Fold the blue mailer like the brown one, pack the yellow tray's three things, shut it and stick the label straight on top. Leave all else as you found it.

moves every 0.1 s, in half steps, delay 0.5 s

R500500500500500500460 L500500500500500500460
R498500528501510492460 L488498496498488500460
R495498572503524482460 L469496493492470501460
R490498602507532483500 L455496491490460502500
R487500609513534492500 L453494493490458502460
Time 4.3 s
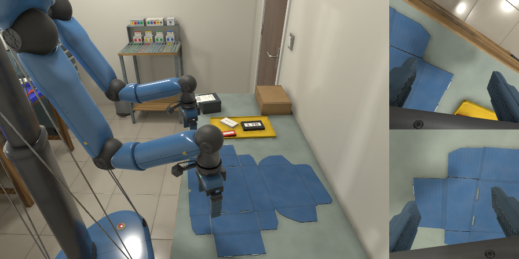C533 R506650380500600500470500595094e432615400 L490658487500600500470500595094e412610502

R485504611518534501460 L455496491490456500460
R485506611521534505469 L457498487490456500460
R487508609525532510500 L459500488488456502463
R487508609526532514500 L459500488488456502500
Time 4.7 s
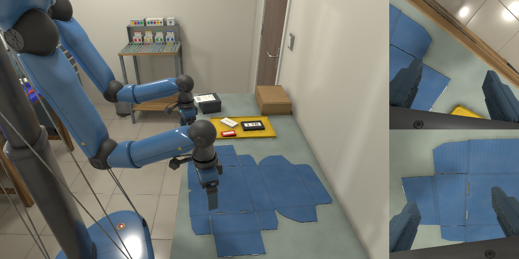C533 R505650390508600501481501598087e427617402 L486658485500600496456503590072e409611502

R483506611523532520500 L457500489490458502500
R481504612523532524500 L457500491490458502500
R483504613520532527500 L457500491490456500500
R483504611517532533500 L457500489490456500500
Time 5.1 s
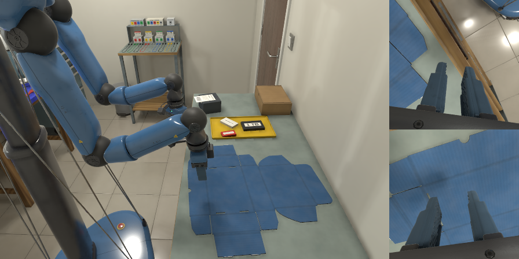C533 R502651415509599512507488599034e421619407 L476657483502599489429509570015e399615504

R481504608513532536500 L459500490488456502500
R481504608508534540500 L459498490488456502500
R482504606504536539500 L459498492490458502500
R484504607500536536500 L459500492490458502500
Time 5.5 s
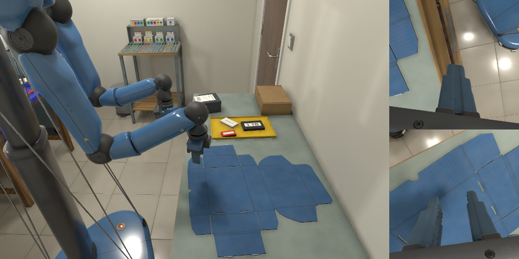C533 R498653439498596527534475591034e422618410 L467657481506598481410513542000e389618506

R485504609504536529500 L459500492490456500500
R485504609507536521500 L457500491490456500500
R487504609507536517500 L457500491490456502500
R489502610508536515500 L459498492488458502500
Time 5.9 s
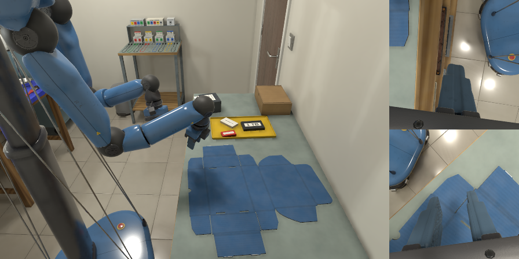C533 R493654463480591536562483577034e430616415 L457657479512596476401514509000e376620509

R492502580506528511500 L471498493492470501500
R496500536 L486500498496486499500
hold
hold
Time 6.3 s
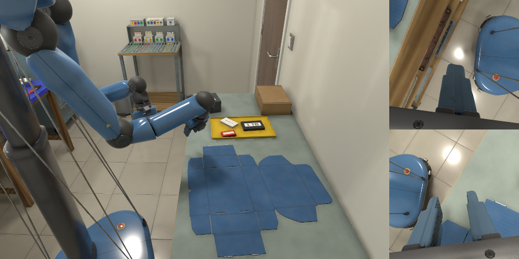C533 R490655487473585545582496557034e435613423 L448657477519595474404513475000e363620512

L502500498
R502500498
B501500499
B504498494
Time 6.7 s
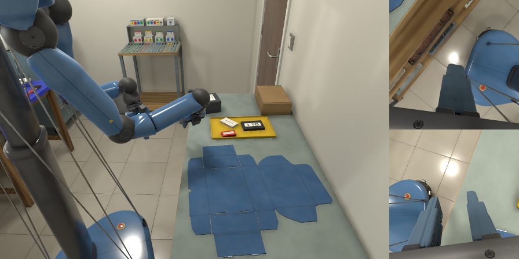C533 R488655501475582551590500543034e435612427 L443657476524593473411511457000e354619515

B510495484
B517491473
B524488463
B529485456
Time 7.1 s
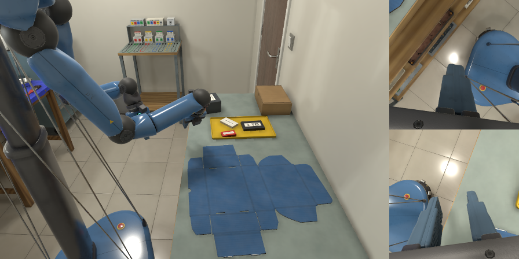C533 R488656500475582552590500543034e435612427 L443657476524593473410511457000e354619515

B532483451
B533482447
B534482446
B533483448
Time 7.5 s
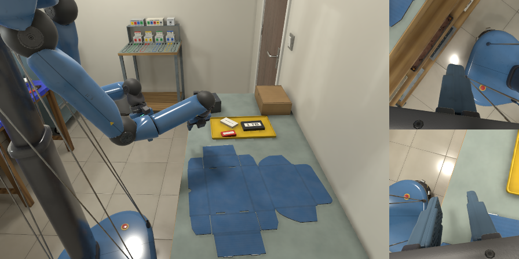C533 R496655492479582553593500538034e439612424 L449656470523593472408511462000e362619515

B530484451
B526486457
B522488465
L496498501500500500500 B516491474
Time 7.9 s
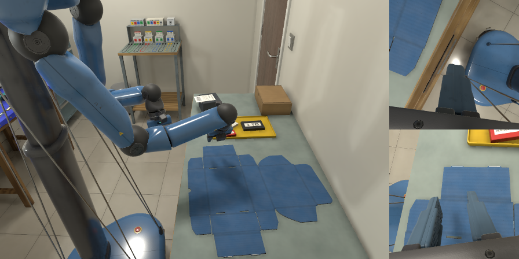C533 R518656468487582556597500523034e449612410 L468657454518593469403511477000e386619512

B510495484
hold
hold
hold
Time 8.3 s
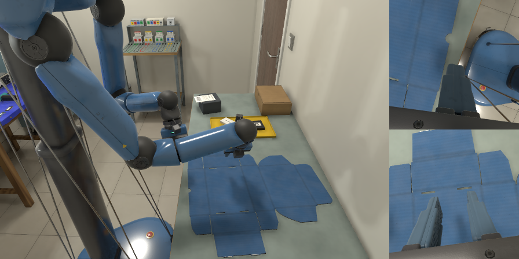C533 R533656443495582557600500509034e457612395 L482657436513593467401511491000e410619505

hold
hold
hold
R505536497 L496536497500500510500
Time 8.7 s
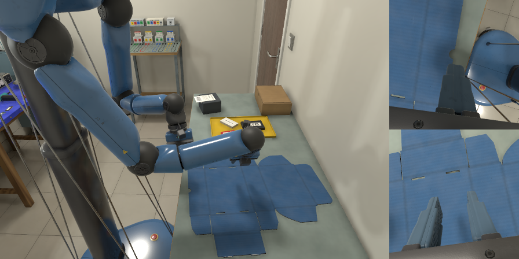C533 R536656436497582557600500505034e459612390 L485657431511593466401510495000e418619501

R504568499 L490570498499500518500
R502578500 L492578501499500518500
R502574502 L494572499500500514500
R500570500 L500566500501500508500
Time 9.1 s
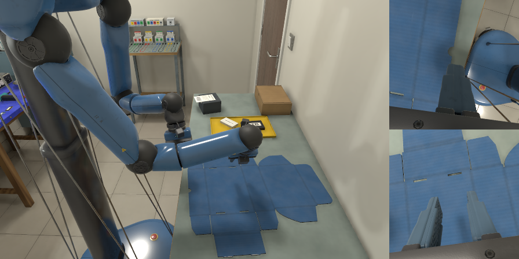C533 R535655437497582557600500505034e459612390 L484657432512593466401511495000e418619502

R500560498 L506558501
R502534498 L504534499
R500510500
R498500500500500500500 L500500500
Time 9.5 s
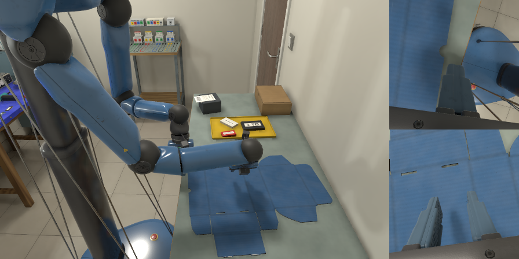C533 R537669436497582557600500505034e460611390 L483671431501594466400499495000e419619500

hold
hold
R500504502 L500504502
R500508502 L500508502
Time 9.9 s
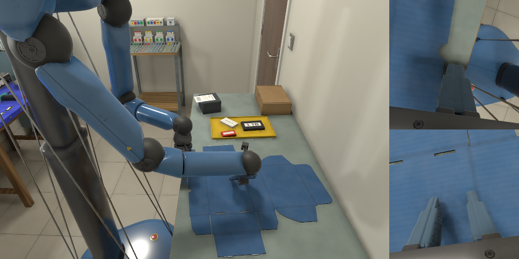C533 R537680436497582557600500505034e463610390 L484681431498594466400497495000e421620498

R500510502 L500510502
R498510502 L500510502
R498510502 L500510502
R500500500 L500498500
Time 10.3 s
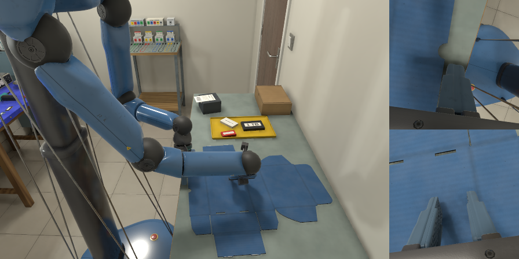C533 R536680436497582557600500505034e462610390 L484681431499594466400497495000e421620498

hold
hold
hold
hold
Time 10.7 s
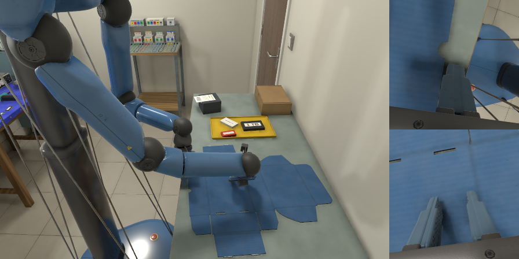C533 R536682437497582557600500505034e463610391 L484683431499594466400497495000e420620498

hold
R498512502 L500502500498500502500
R496524501500502500500 L502506502
R494526501500502500500
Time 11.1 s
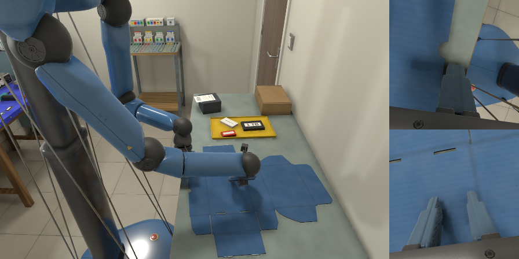C533 R536682437497582557600500505034e463610391 L484683431499594466400497495000e420620498

L506504501
L518504501
L530502501
L528498500
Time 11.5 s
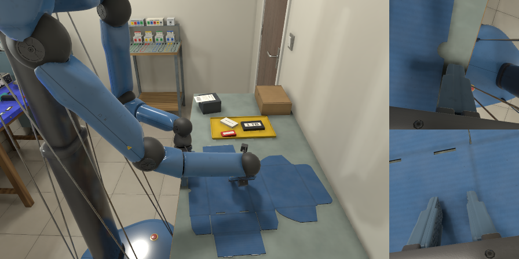C533 R536682437497582558600500505034e463610391 L483683431498594465400496495000e420619498

L516494498
L516486498
L518480499
L520474499501500494500
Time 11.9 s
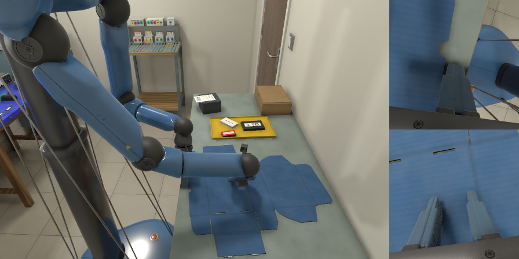C533 R536682437498581558600499505034e463609390 L484683432498594465400496495000e421620498

L524466500499500492500
L530462501500500490500
L536460500500500488500
L542460500500500486500
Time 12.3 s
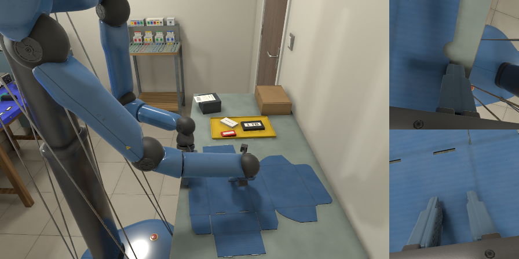C533 R536682437498581558600499505034e463610390 L485682432496594465400495495000e422620497

L550464502500498484500
L557476501501498482500
L561486501501500482500
L561500501500500484500
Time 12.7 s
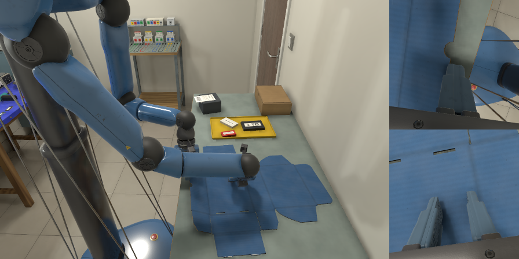C533 R536682437498581558600499505034e463610390 L488675432500594466400498496000e422620497

L560510503500500486500
L556518503500500486500
L552526502500500488500
L546534501
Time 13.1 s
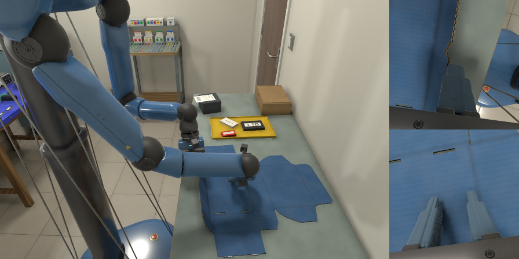C533 R536682437498581558600499505034e464609390 L496667432510594466400509495000e424620495

L540538502
L530542503
L522542501
L514534502
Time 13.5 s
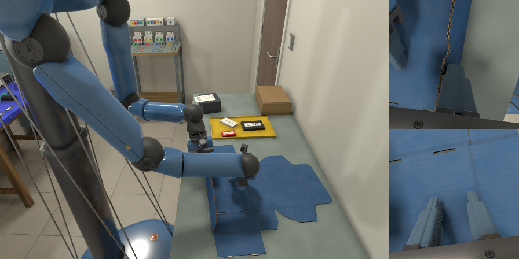C533 R536682437498581558600499505034e463610390 L507669433519592466402519495000e427620493

hold
hold
L506522501
L494498501
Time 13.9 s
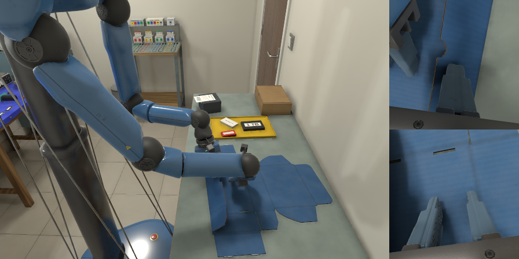C533 R536682437498581558600499505034e463610390 L514675433521592466402521495000e431620491

L480474499
L464458498501500506500
R496522501 L452452499501500508500
R496502501 L438452498498500510500
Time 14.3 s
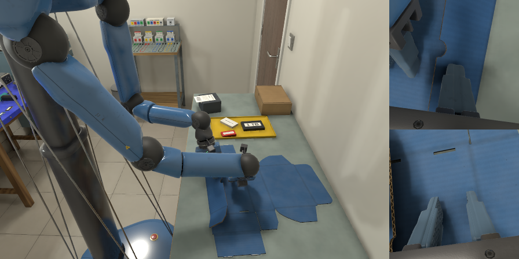C533 R536682437498581558600499504033e463609390 L515676433522591466402522495000e432620490

R496480501 L430458497498500510500
R498476502 L452474497
L480490499
L494498499
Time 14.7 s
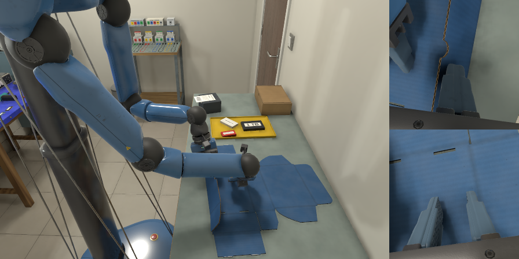C533 R536682437498581558600500504033e463610390 L508669433519592467402519495000e429620492

R500500500
hold
hold
R502502500
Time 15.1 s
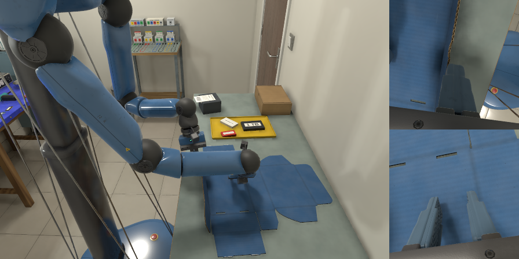C533 R536679437497582557600500504034e461611390 L497662432515593466401514495000e423620496

L500502500
hold
R500500500
hold
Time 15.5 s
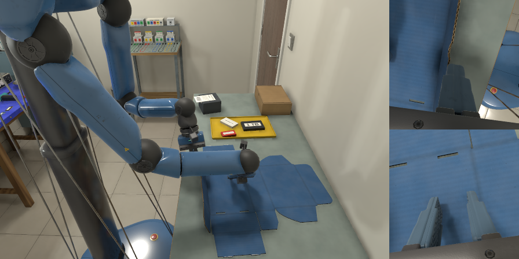C533 R536678437497582557600500504034e461611390 L497662432515593466401514495000e423620496

hold
R495460491496500497535 L501500520505496497540
R487426478490500496500 L500500542509494493540
R473432453483502493500 L496500550512492490540
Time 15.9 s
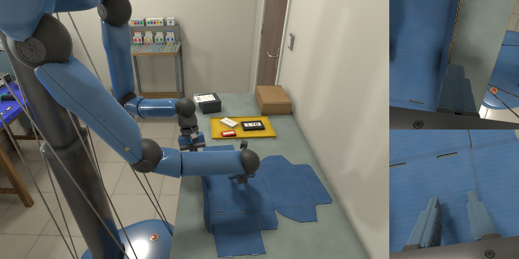C533 R536679437497582557600500505034e461611390 L497662432515593466401514495000e423620496

R462454431475502490500 L494500550512492490540
R454470418470502487500 L497500548512492490540
R453480412468504485500 L499500548514492490540
R453484410468504485500 L499502548514492490540
R449486411470504485500 L499500548512492490526
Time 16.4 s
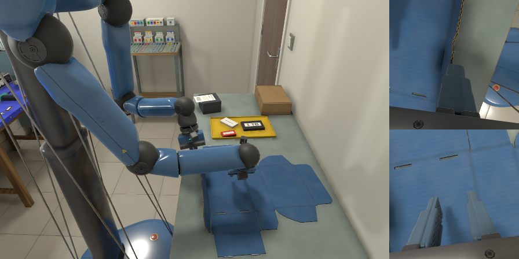C533 R535671434499584555600499504034e457613390 L497662437518594470402516493000e420620498

R445492413472508484500 L499500548512492490500
R440498414477510480500 L498500550512492490500
R438502418481512479500 L496500550512492490500
R435506421485514477500 L497498548512492490500
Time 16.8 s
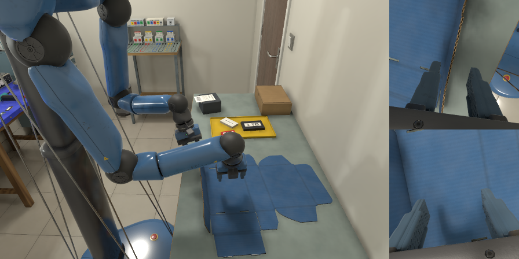C533 R526663418509593536599489503069e442618386 L496662448527594480404525489043e414618501

R435508423488514476500 L499498548512492490500
R440508428487514478500 L499500546511492492500
R462506456492508487500 L500500528509494495500
R488502486497502495500
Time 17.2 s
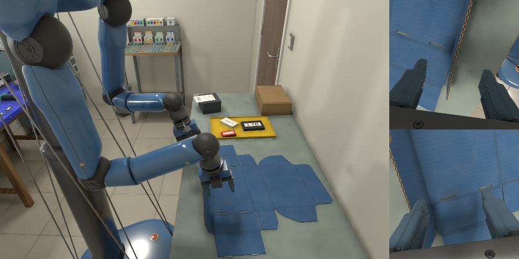C533 R515660399523596516597476501069e423620384 L496662459535593490407533486069e407616505

L502500500
hold
R502506500500502502460 L502504500500500500460
R506526501501502508460 L506524499499500508460
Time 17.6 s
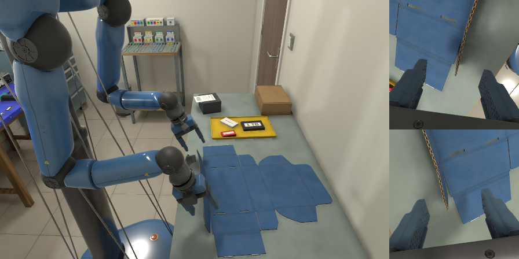C533 R501662382541591504591459494069e398618385 L495662469541591500410541484069e401614507

R512546502500500516460 L512546500500500516460
R516554500499500520460 L516556500499500520500
R518552499499500520460 L518552499499500520460
R512532500500500512462 L512532500500500512460
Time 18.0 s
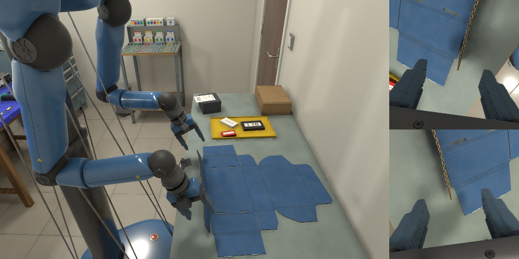C533 R500662380543590502590457494069e395617386 L496662470542591502411542484069e401614507

hold
hold
R496498501
hold
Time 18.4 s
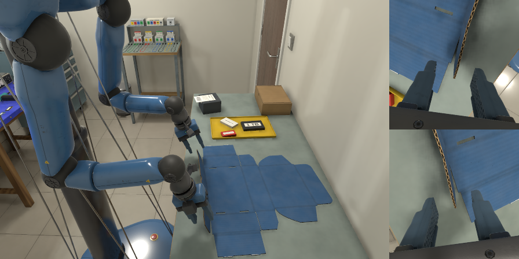C533 R502670380533594502594467493038e403619385 L498670470533594501407533483039e406616502

hold
hold
R516496500493476505500 L514496500505524505500
R528492502487452508500 L528492500513548510500
